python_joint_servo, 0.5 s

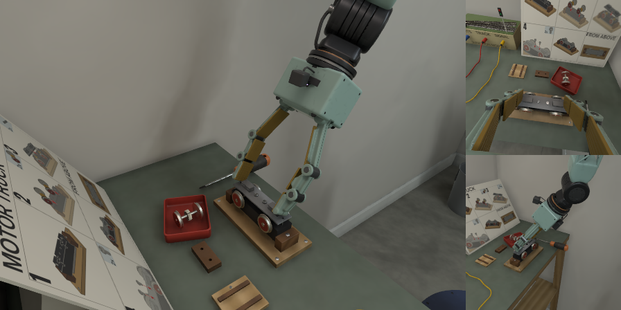R joints 45 34 125 -77 -24 -144, 654 -430 96, 57 0 -82, 0 -100 0, 111. Torso joints 119. Camera 976 -64 477, -48 -69 -54, -82 57 0
arm.servo_j([0.783, 0.598, 2.188, -1.344, -0.425, -2.510])
arm.gripper.move(0.111)
torso.move(0.119)

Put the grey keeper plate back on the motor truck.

arm.servo_j([0.784, 0.601, 2.190, -1.334, -0.426, -2.522])
arm.gripper.move(0.102)
